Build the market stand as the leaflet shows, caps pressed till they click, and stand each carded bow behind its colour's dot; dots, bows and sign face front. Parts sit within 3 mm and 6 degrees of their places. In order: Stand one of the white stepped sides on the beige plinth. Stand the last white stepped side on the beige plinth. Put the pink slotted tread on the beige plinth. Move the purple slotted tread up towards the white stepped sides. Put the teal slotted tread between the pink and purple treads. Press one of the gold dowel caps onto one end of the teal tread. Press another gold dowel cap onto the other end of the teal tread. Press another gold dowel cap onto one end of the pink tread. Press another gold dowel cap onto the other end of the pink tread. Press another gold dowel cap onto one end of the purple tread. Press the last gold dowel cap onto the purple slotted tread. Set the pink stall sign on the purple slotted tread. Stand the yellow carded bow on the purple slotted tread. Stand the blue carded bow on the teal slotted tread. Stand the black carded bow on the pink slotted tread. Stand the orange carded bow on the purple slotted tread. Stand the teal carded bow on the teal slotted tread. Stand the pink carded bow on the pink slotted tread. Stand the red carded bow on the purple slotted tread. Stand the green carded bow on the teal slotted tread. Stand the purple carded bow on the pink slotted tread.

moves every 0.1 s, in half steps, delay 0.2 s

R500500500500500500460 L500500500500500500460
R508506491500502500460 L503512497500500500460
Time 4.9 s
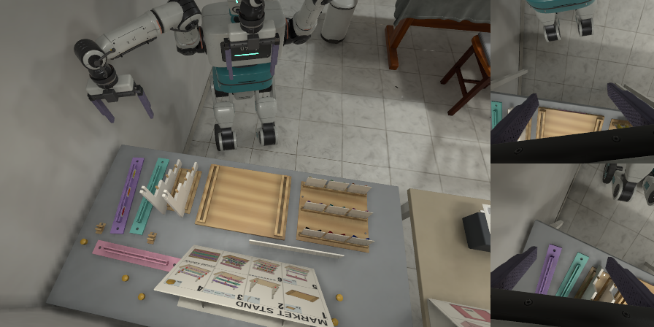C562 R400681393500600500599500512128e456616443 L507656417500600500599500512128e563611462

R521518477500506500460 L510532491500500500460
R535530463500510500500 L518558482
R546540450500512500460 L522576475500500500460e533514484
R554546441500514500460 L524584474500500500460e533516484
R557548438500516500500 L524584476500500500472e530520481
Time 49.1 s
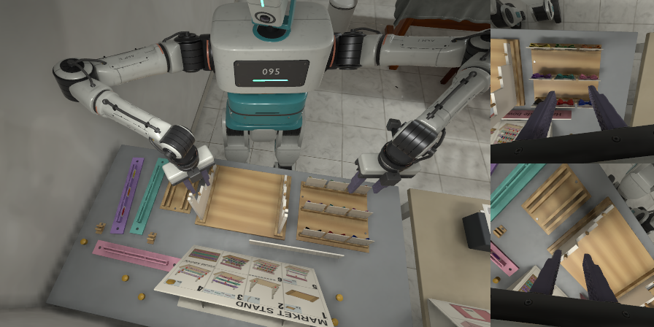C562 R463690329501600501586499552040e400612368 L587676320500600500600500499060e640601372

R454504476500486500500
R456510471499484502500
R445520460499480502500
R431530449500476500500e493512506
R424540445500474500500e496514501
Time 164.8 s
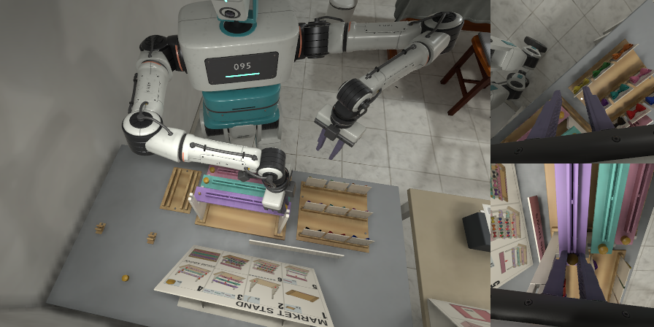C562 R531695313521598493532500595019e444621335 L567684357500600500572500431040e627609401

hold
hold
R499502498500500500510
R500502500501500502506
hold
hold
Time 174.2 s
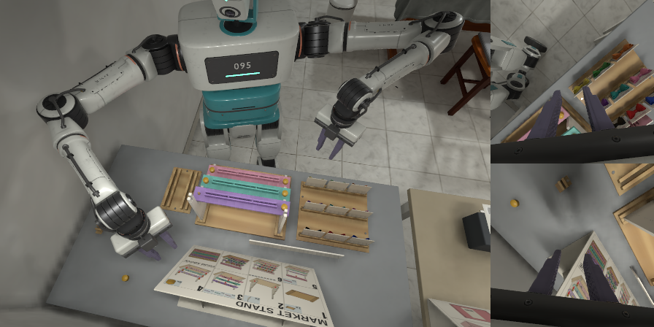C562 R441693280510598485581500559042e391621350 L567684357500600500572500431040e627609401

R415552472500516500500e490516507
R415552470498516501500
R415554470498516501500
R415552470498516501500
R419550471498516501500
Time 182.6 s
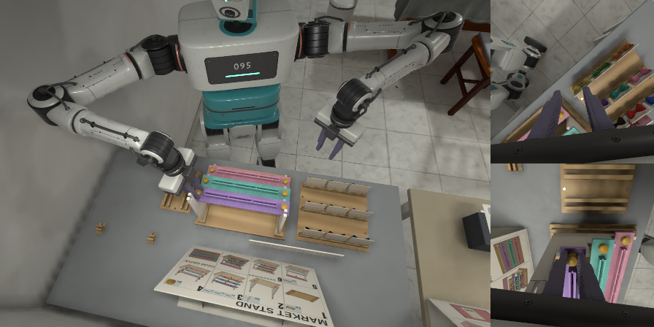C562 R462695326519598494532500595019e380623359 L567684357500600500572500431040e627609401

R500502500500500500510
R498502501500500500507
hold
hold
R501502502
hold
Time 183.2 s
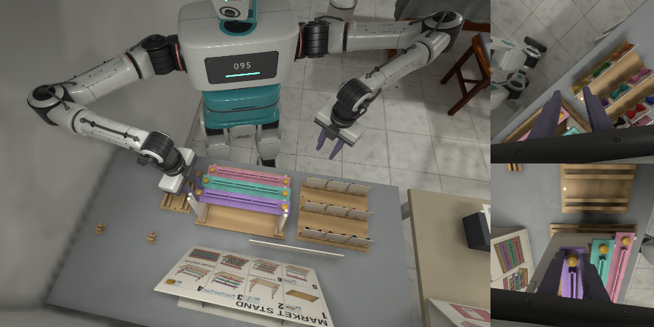C562 R462695326519598494532500595027e380623359 L567684357500600500572500431040e627609401

hold
R500484500502500501500
R500470500503500503500
R502474499502500508500
R502488499504500513500
R500496500505500517500
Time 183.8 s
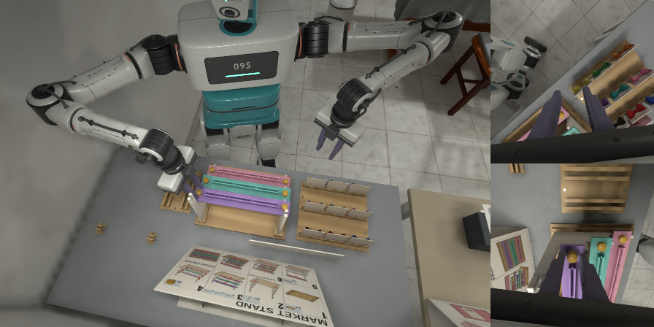C562 R462692326517598495532499595026e381622359 L567684357500600500572500431040e627609401

R500498500505500519500
R500498500507500517500
R500498500506500515500
hold
hold
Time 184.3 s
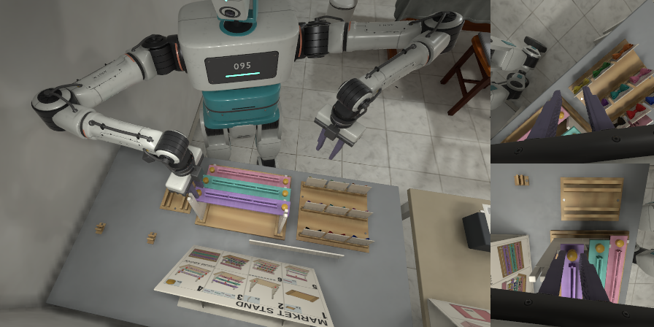C562 R462690326501600501532499595026e390618351 L567684357500600500572500431040e627609401

hold
R500500500498500501474
hold
hold
hold
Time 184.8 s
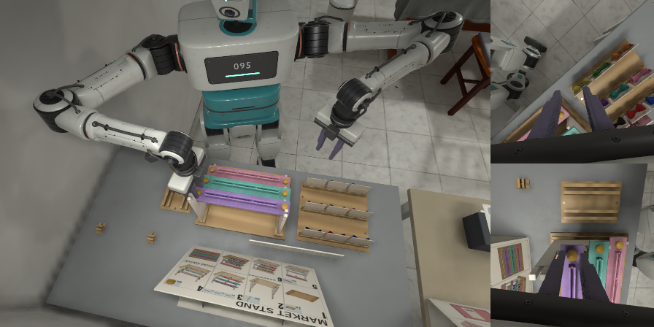C562 R462690326499600500532500595026e392618350 L567684357500600500572500431040e627609401

hold
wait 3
R500502500
R500506500
R500510500
R498512501
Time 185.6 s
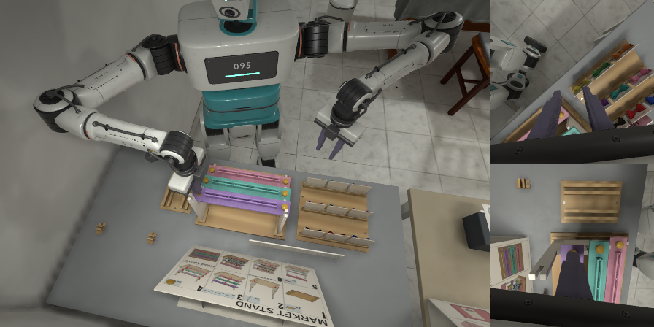C562 R462690326499600500532500595000e392618350 L567684357500600500572500431040e627609401

R499514502502500499500
R497518503
R497524503
R495528504
R495532504
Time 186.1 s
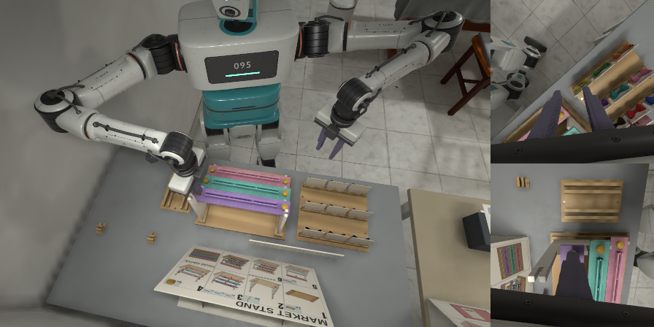C562 R462691326499600500532500595000e392618350 L567684357500600500572500431040e627609401

R495536504
R493540504
R499502496500500500500
R499502498502500501500
hold
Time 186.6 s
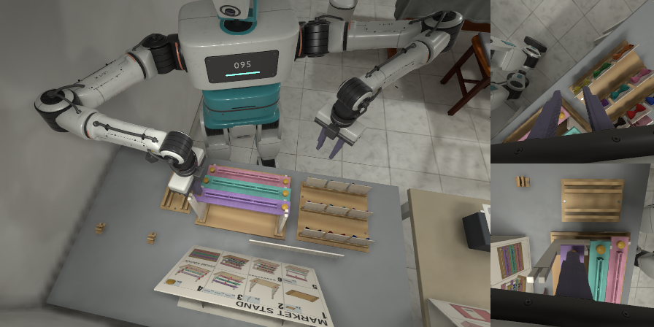C562 R462692326500600499532501595000e391619350 L567684357500600500572500431040e627609401

hold
hold
hold
R499500504 L499502496500502500492
R500486506 L496510478500508500500
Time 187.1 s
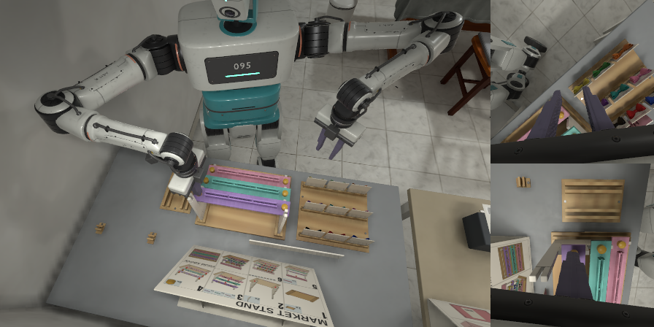C562 R462691325499600500532500595000e392619349 L567684357500600500572500431040e627609401

R499466504 L494518456500516500500
R499444498 L489526432500526500500
R499430498502500501540 L486530413500534500500
R502428499 L485534404498536501500e459500430
R502434499500500500500 L485536402498536501500e456502432
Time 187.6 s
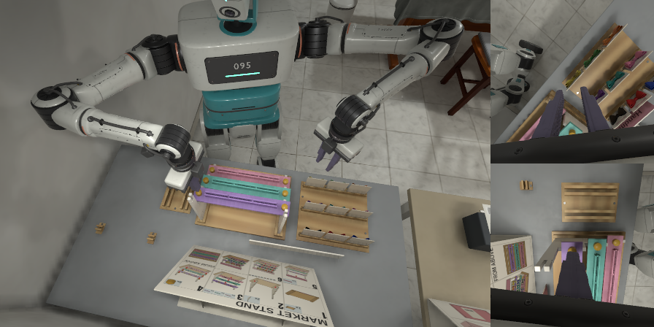C562 R462682326499600500532500595000e392616350 L565689345500600500560500420032e624609393

R500450500 L485534402498538501500
R498468501 L485534402498538501500
R500484500 L485536402498538501500
L485536402498538501500
L485536402498538501500e436530441
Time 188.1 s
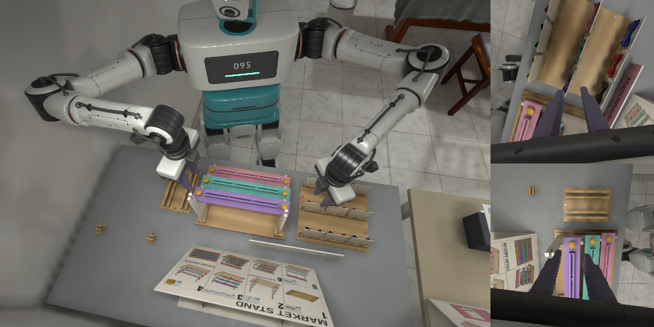C562 R462668326499600501532500595040e393610351 L561698318500600501528501404032e611612373

L485536402496536501500e433532446
L485536404496536501500e428540450
L486538413498534499500
L490534434498524499500
L494526458496516501500
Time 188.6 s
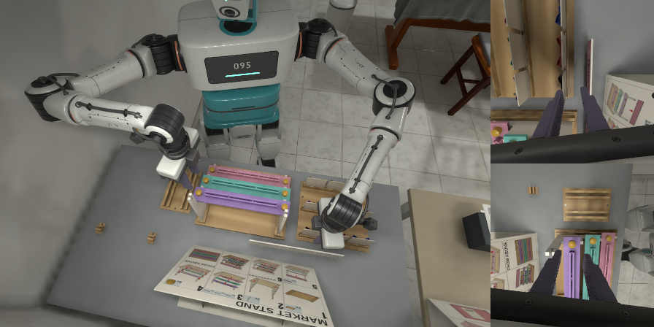C562 R462668326499600501532500595040e393609351 L557708292500600501493501400032e592622357

R500500500 L500514479
L500504494498502499500
hold
hold
L506514498
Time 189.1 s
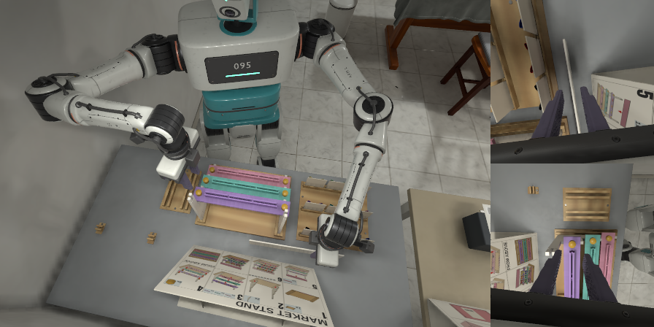C562 R462668326499600501532500595040e393610351 L555713284500600500483500402032e582629352

L508528498
R500500500 L504536499499500498500
L502538499
L500534500
L500524500
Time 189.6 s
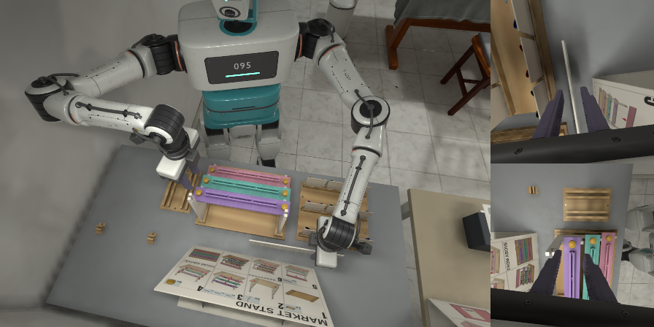C562 R462668326499600501532500595040e393610351 L556720284501600500483500402032e581632352

L500512500
L502504499
hold
L500500500500500500468
hold
hold
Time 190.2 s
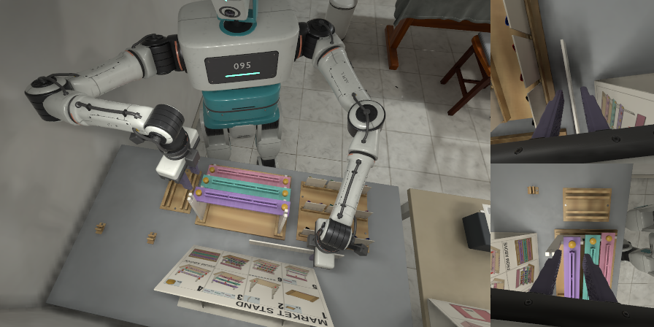C562 R462668326499600501532500595040e393610351 L557724284501600500483500402032e580635352

hold
hold
hold
L500496500
L500476500
L496450501e509464502
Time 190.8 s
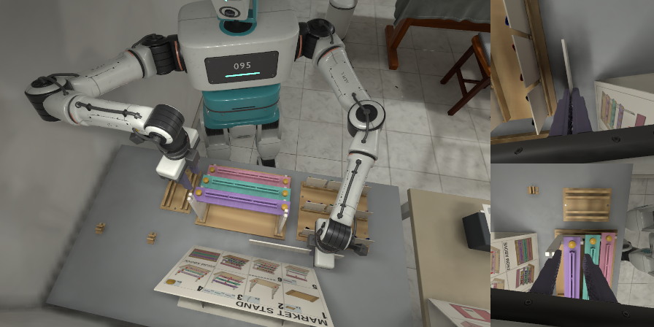C562 R462668326499600501532500595040e393610351 L557724284501600500483500402003e580635352

L483426507
L471412515
L464406519
L460404520e500444506
L458404522e491440505
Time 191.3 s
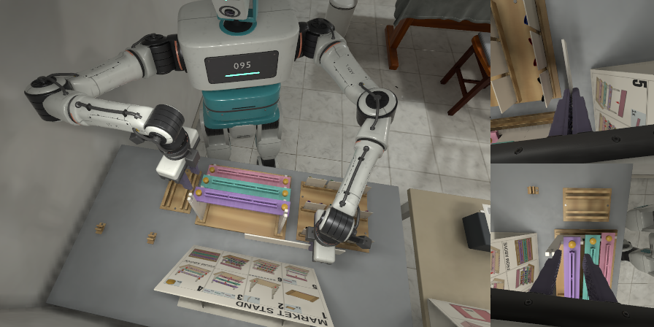C562 R462668326499600501532500595040e393609351 L552706286501600499483499402003e583625353

L458402522
L458404520
L456404521
L456406521
L452408522502502499500e467454507
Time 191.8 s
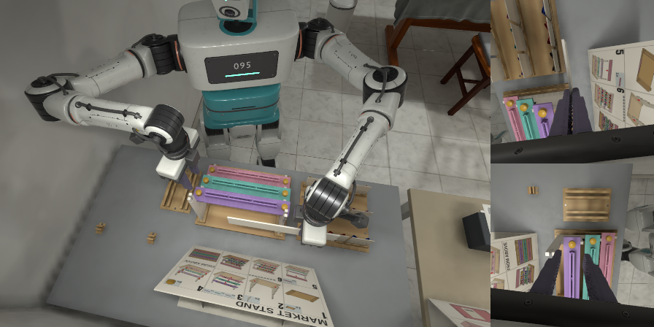C562 R462668326499600501532500595040e393609351 L540679292501600499483499402003e581610355

L441416527e463454510
L430428532e459460508
L419450538e460472507
L416474541501502502500e461480503
L429506535
